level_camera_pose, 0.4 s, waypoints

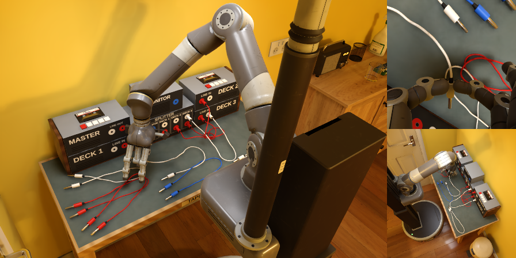R -157 937 949, -2 100 -9, -24 -9 -97, 5, tips 0 -16 157, 30 95 176, 0 13 160, -30 101 174. Camera 996, 3 63 78, 100 -4 0
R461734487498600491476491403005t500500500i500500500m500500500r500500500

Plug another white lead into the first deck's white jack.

R446731487496600495428494431000t500518489m500472480r500498501
